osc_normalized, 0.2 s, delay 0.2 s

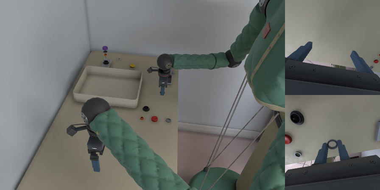R 513 -260 871, -3 0 -100, 0 -100 0, 28. L 716 368 1075, 0 0 -100, 0 -100 0, 110. Base. Camera 543 867 1803, 6 -75 -65, -99 -12 4

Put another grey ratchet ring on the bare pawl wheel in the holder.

[0.010, -0.280, -0.001, 0.000, 0.014, 0.002, 0.72, 0.000, 0.002, -0.001, 0.000, 0.000, 0.000, -1.00, 0.000, 0.000, 0.000]
